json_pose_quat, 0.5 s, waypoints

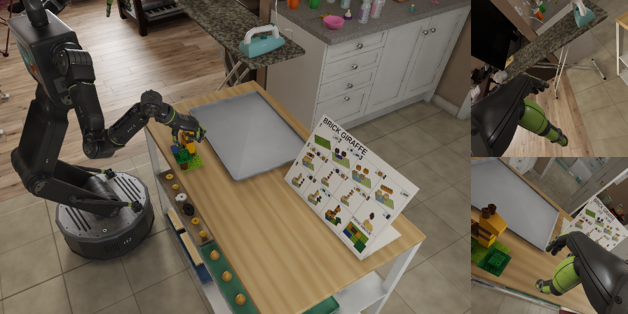R 216 -650 216, 0 -2 -100, 96 -27 0, 60, tips 15 9 124, 24 84 126, 7 84 125, -10 40 66, -21 39 59. L 444 258 335, 0 0 -100, -100 0 0, 96, tips 15 12 123, 21 -106 124, 4 -106 125, -13 -107 122, -28 -104 102. Base. Camera -293 -1510 1070, 47 56 -69, 76 -65 0
{"right": {"position": [0.216, -0.650, 0.216], "rotation": [0.008, 0.798, 0.603, -0.009], "gripper": 0.060, "thumb": [0.015, 0.009, 0.124], "index": [0.024, 0.084, 0.126], "middle": [0.007, 0.084, 0.125], "ring": [-0.010, 0.040, 0.066], "little": [-0.021, 0.039, 0.059]}, "left": {"position": [0.444, 0.258, 0.335], "rotation": [0.001, 0.707, -0.707, 0.000], "gripper": 0.096, "thumb": [0.015, 0.012, 0.123], "index": [0.021, -0.106, 0.124], "middle": [0.004, -0.106, 0.125], "ring": [-0.013, -0.107, 0.122], "little": [-0.028, -0.104, 0.102]}, "base": [0.000, 0.000, 0.000]}

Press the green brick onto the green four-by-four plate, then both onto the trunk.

{"right": {"position": [0.215, -0.657, 0.218], "rotation": [0.010, 0.798, 0.602, -0.011], "thumb": [0.015, 0.010, 0.124], "index": [0.024, 0.083, 0.126]}, "left": {"position": [0.444, 0.259, 0.335]}, "base": [0.000, 0.000, -0.001]}
